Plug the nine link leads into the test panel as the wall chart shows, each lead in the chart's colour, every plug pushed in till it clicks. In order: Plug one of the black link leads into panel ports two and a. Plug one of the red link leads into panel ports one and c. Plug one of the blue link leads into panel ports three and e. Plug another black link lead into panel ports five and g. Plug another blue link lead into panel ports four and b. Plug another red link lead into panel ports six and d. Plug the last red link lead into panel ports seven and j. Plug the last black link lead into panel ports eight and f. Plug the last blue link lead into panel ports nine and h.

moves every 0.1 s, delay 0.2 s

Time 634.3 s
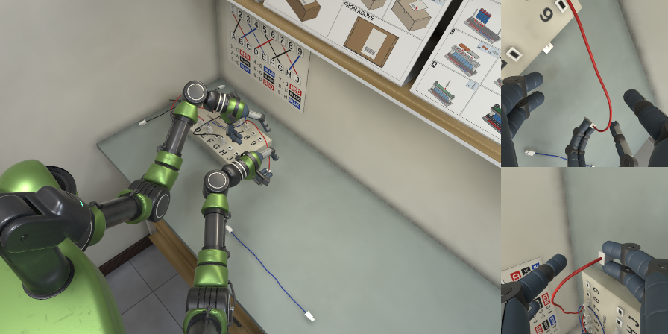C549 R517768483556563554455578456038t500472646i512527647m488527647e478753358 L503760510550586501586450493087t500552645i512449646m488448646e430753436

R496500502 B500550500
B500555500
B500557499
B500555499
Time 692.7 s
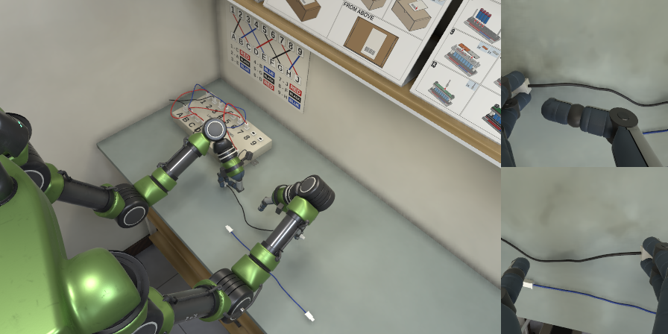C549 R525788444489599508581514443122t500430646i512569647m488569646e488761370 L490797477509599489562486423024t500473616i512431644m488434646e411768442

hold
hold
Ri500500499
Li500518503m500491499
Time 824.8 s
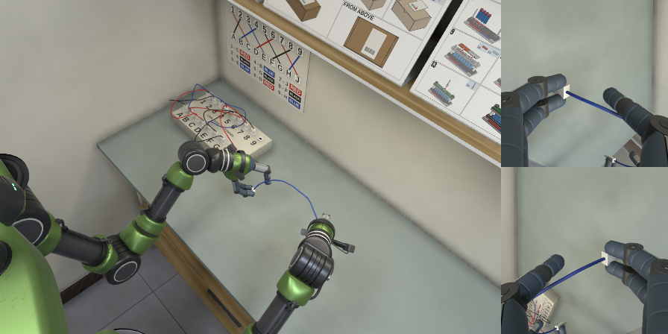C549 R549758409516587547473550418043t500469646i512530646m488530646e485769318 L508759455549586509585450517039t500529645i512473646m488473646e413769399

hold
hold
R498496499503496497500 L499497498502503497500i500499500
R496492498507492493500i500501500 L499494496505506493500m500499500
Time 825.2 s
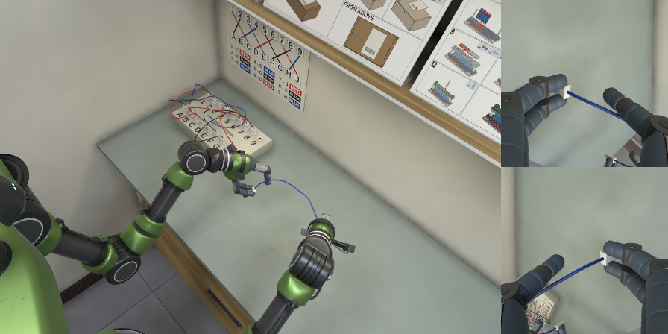C549 R549758409516587547473550418042t500469646i512528646m488528647e485769319 L508759455549586509585450517039t500529645i512473646m488473646e413769399

R495488496513487488500m500501500 L500490494509510488500
R495485494519485484500 L501487492512513483500i500499500
R497484492524486482500i500501500 L503486491513513479500m500499500
R500485489527490482500i500501500 L504487490512512476500m500499501
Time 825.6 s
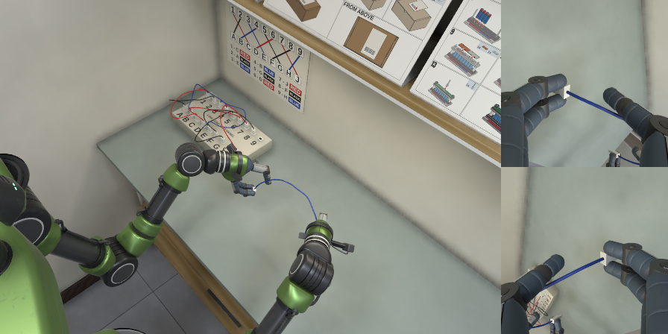C549 R548756409518581556485559420042t500469646i512529646m488529647e484770316 L508757453557582511581442507039t500529645i512473646m488473646e410770398

R505487488528498485500 L506489491510508475500
R510488486529505488500i500501500 L508492493508504474500
R517490486529514493500 L512493495505498473500
R522493486528521498500 L516495496502493473500
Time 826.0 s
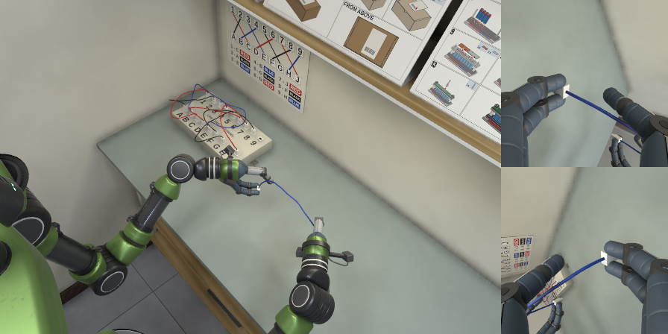C549 R549750406525557579505580440043t500469646i512529646m488529647e477774306 L510752450577563512564424489040t500529645i512472646m488472647e404773393

R528496488524527503500 L520498498498489477500
R530499489519530508500 L523500499494486482500
R530500491515531511500 L525502500492485487500m500501500
R528500491514530513500 L526503499490485491500
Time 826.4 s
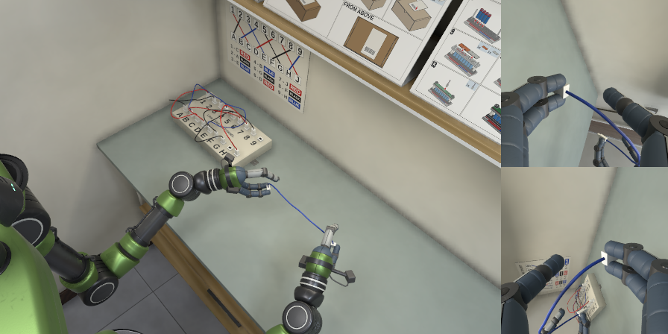C549 R557747403544531584497594467043t500469646i512530646m488529647e468776299 L516750450590538519540409491040t500529645i512472646m488472647e399775387

R527500491513530513500 L527503499489484494500
R527500490513531513500 L528503499488482495500
R528501490511530513500 L531503500487480495500m500500499
R529502490509529513500 L534504499486478495500
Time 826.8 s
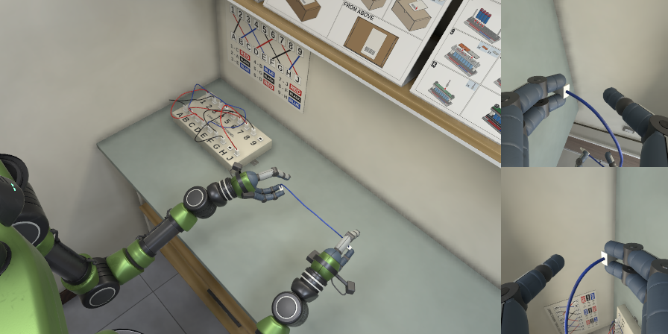C549 R567748400566527570475596487043t500469646i512530646m488529647e467776300 L525751450590532531531405507040t500529645i512472646m488472647e400775385

R532502493504527514500 L538506498486478497500
R536504496499525517500 L542507496487480499500
R537504499493520520500 L543507494490484503500
R536504503489514521500 L543506493492488506500
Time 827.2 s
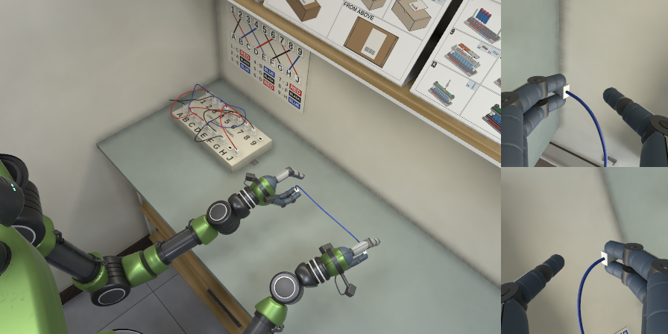C549 R577749397581533548460591506043t500469646i512530646m488530647e471775307 L537753450582533546522407528040t500529645i512472646m488472646e409773385

R533504506485506521500 L542506493495491510500
R531503509482500520500 L542505493496494513500
R530504511480494518500i500500501 L543504493498497516500i500500501
R528504513480490516500 L544504492498500519500
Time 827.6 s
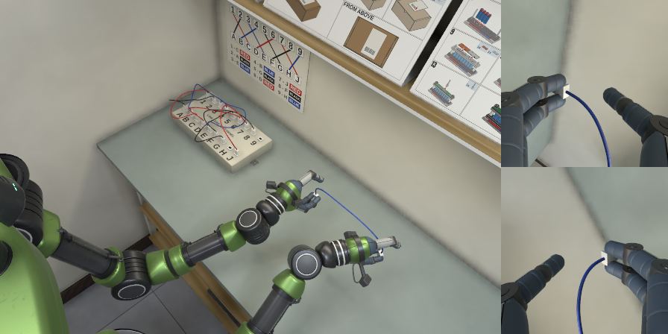C549 R589751397577556531440580503043t500469646i512530646m488530647e482769320 L551756449572543554523411539040t500529645i512472646m488472646e424767387

R525503512482488513500 L540504493499501518500m500501501
R520501511485488510500 L535503493499502516500
R513500507490490506500 L523502495499502511500
Ri500501500
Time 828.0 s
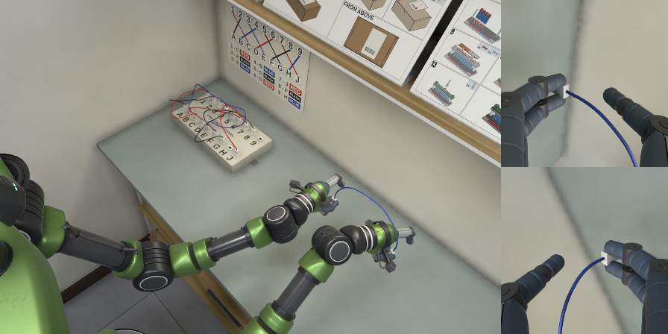C549 R598753401563575523428567480043t500469646i512529647m488530647e494761329 L565758447562557554540418541040t500529645i512472647m488472647e439758388

hold
Ri500501499 L499498500i500500499
hold
Lm500500499
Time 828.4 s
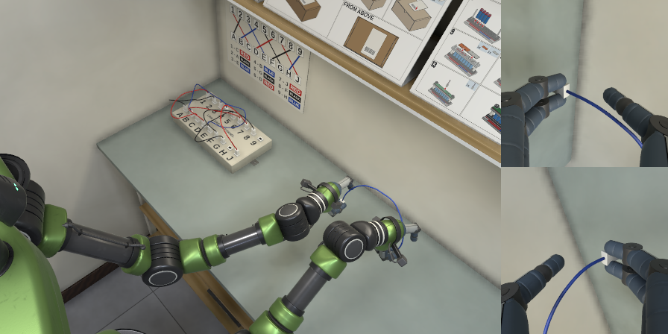C549 R601754403558578522427562470043t500469646i512530647m488530647e499758331 L570759446558562553546422541040t500529645i512472647m488473647e446753389

hold
hold
hold
hold
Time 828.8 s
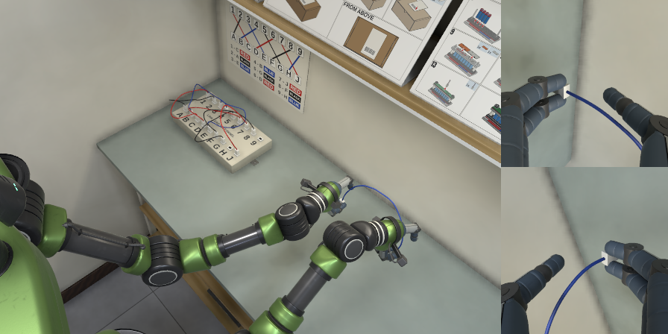C549 R601754403558578522427562470043t500469646i512530646m488530647e499758331 L570759446558562553546422541040t500529645i512472646m488473646e446752389

L498499501 B500501500
Lm500499500 B501507500
B502516500
Ri500500501 B503527500
R496498504 L496499503 B504537500
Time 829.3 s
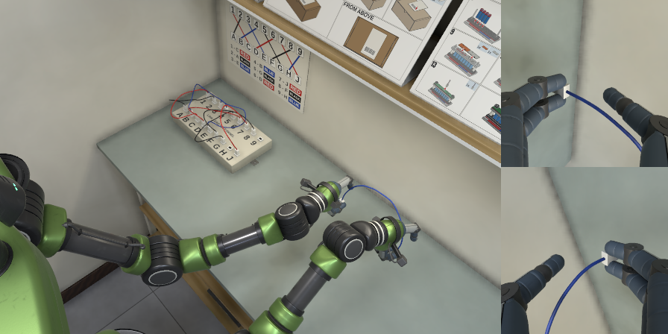C549 R601754403558578523427562471043t500469646i512530646m488530647e498758332 L569759447558562553546421541040t500529645i512472646m488472646e445753390

B506545500
B507552499
B507558499
B507564499
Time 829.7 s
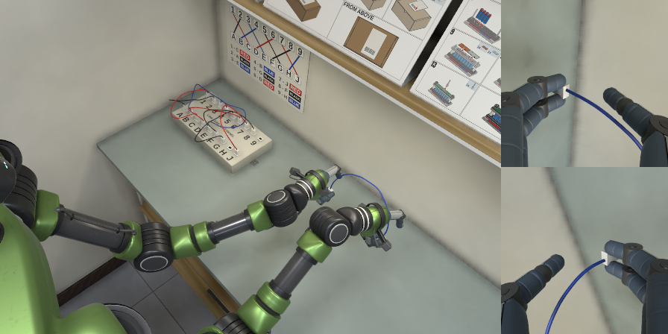C549 R592754415558578522428562471043t500469646i512530647m488530647e490758343 L561759459558562553546421541040t500529645i512472646m488472646e437753402

B508568500
Ri500500499m500499500 B509570500
Lm500500501 B509571500
B509571500
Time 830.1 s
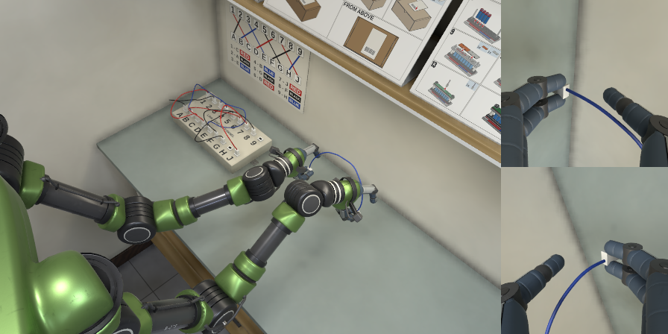C549 R578754436558578522427562471043t500469646i512529647m488530647e476758365 L547759479558562553546421541040t500529645i512472646m488472646e423753423

B508569499
B508566499
B507561500
B507555500
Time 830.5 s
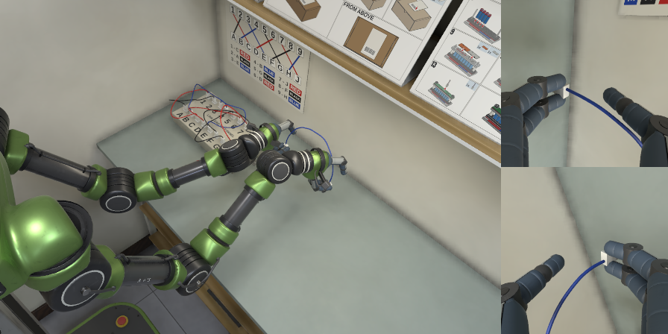C549 R561754461558578522427562471043t500469646i512529646m488529647e459758389 L530759504558562552546422541040t500529645i512472646m488472647e406753447

B506548500
Lm500501500 B505540500
Ri500501501 Li500501500 B503531500
B502522500
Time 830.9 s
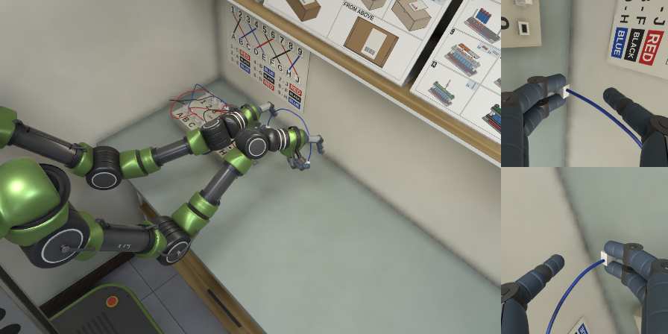C549 R547754480558578522427562471043t500469646i512529646m488529647e445758408 L516759524559562552546422541040t500529645i512472646m488472647e393753467

Rm500500501 Lm500500499 B501512500
hold
hold
Rm500500499 Li500500501
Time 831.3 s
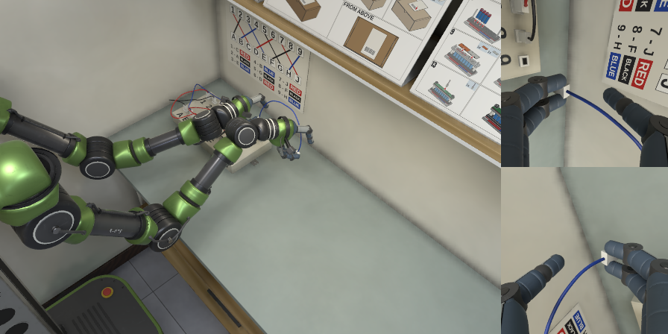C549 R541753489558578522428562471043t500469646i512530647m488529647e439758417 L510759532559562552546421541039t500529645i512473646m488473647e387753475

hold
hold
hold
Rm500499500
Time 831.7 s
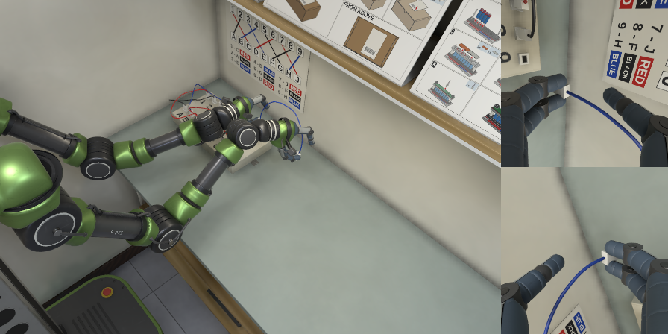C549 R542754488558578522427562471043t500469646i512530647m488530647e440758416 L511759531558562552546422541040t500529645i512472647m488473646e387753475

Ri500499500 Lm500499500
Ri500499499 Li500500499
hold
hold
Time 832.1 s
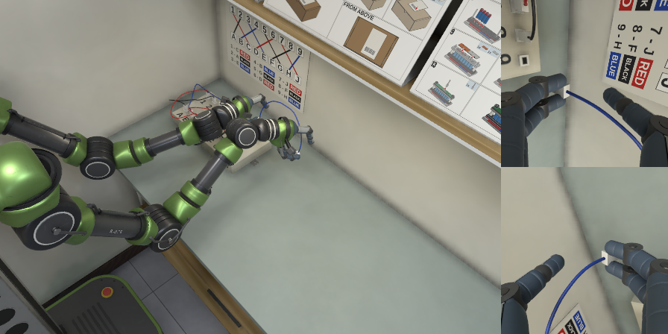C549 R542754488558578522427562471043t500469646i512530647m488530647e440758417 L511759532558562552546422541040t500529645i512473647m488472646e387753475

Lm500500501
hold
Ri500501500 L499503500
L499509502
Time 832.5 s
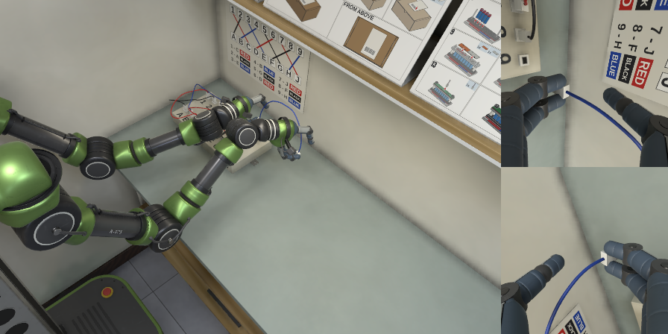C549 R542754488558578522427562471043t500469646i512529646m488529647e440758417 L511759532558562552546422541040t500529645i512472647m488472646e387753475

L500516503500500499500
L500520504
L500521504501500499500
L500521505501500499500
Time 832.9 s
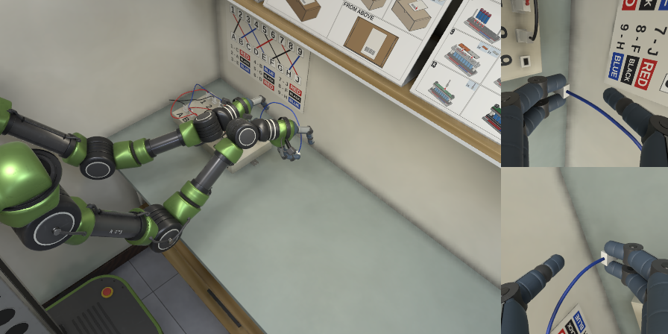C549 R542754488558578522427562471043t500469646i512529646m488529647e440758417 L511761532559562552546421541040t500529645i512472647m488472647e387753475

L500521504
Ri500501501 L500521504500500499500
L500521504500501499500m500500499
L500520504500501498500
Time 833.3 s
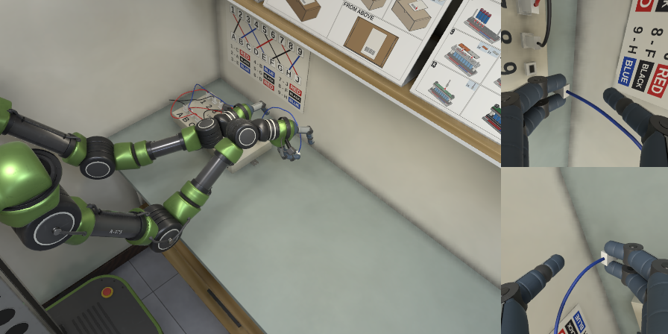C549 R542754488558578522427562471043t500469646i512529646m488529647e440758417 L511768534559561553545421540040t500529645i512472647m488472647e386753476

L500518504
L499515502
L499510501
L498506500
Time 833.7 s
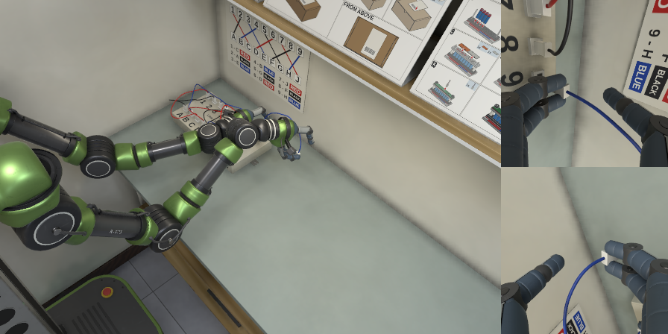C549 R542754488558578522427562471043t500469646i512530647m488529647e440758417 L512775535561560552545420540040t500529645i512472646m488472646e386753476

hold
Li500499500
hold
Ri500500499 L499499499m500499500
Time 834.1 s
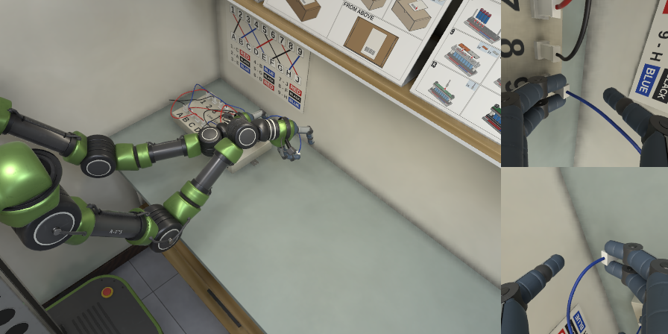C549 R542754488558578522427562471043t500469646i512530647m488529647e440758417 L512778535561560552544420540040t500529645i512472646m488472646e387752477

Lm500499501
hold
Rm500500499 Lm500500501
Li500501500
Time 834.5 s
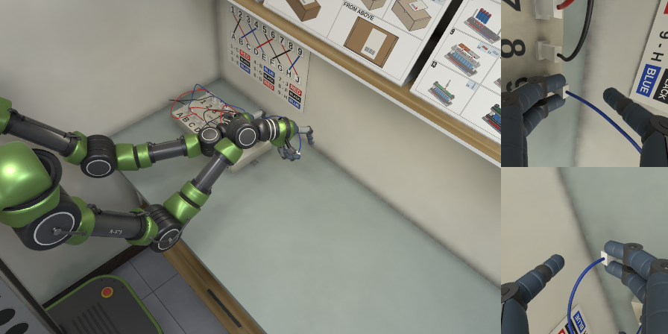C549 R542754488558578522427562471043t500469646i512529646m488529647e440758417 L512779535561560552544420540040t500529645i512472646m488472646e387752477

Ri500500501
L498498500m500501500
hold
Rm500500501
